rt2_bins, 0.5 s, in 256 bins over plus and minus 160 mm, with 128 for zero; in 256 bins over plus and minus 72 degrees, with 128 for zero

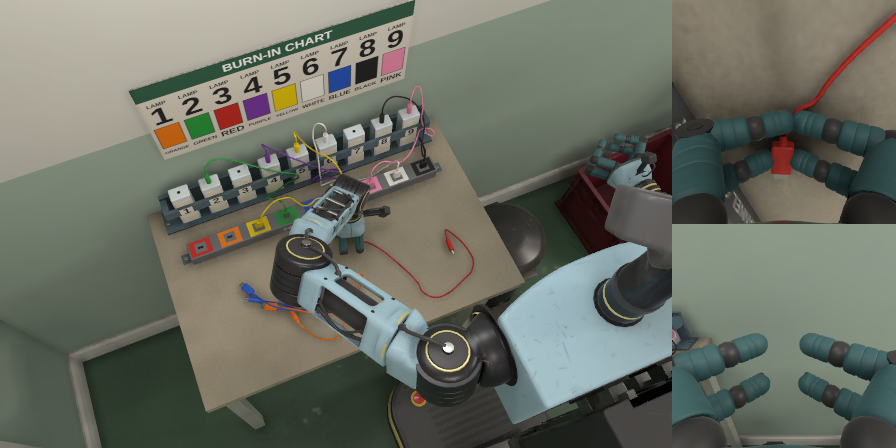R 420 -363 977, 100 0 -9, 0 -100 0, 21, tips 19 -19 109, 19 19 109, -19 19 109, -19 -19 109. L 490 209 797, 1 0 -100, -97 26 -1, 0, tips 19 13 107, 19 -1 107, -19 -15 109, -19 12 109. Base. Camera -35 433 2125, 39 -14 -91, -37 -93 -1

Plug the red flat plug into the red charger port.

0 128 128 128 128 128 128 207 128 128 128 128 128 128 128 128 128 128 128 128 128 128 138 128 128 128 255 128 129 129 128 126 131 128 125 131 128 132 130 128 128 128
